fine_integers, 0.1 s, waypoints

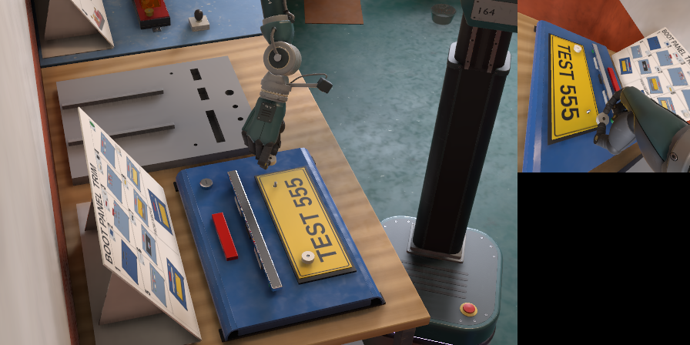R 356 -413 93, 0 0 -100, 99 -13 0, 11, tips 18 29 107, 18 63 108, 7 45 63, -10 43 56, -22 42 50. Base. Camera 1623 -112 1271, -71 -18 -68, -26 97 1
35647,-41261,9265,-23590,-20702,-47,1062,1777,2871,10680,1756,6340,10846,666,4528,6291,-1044,4335,5564,-2208,4191,5047,0,0,0

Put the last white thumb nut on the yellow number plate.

38156,-39831,7993,-23634,-20709,-98,0,1741,3202,10461,1873,5586,10501,669,4457,6278,-1066,4366,5542,-2141,4093,5111,-8,11,-3
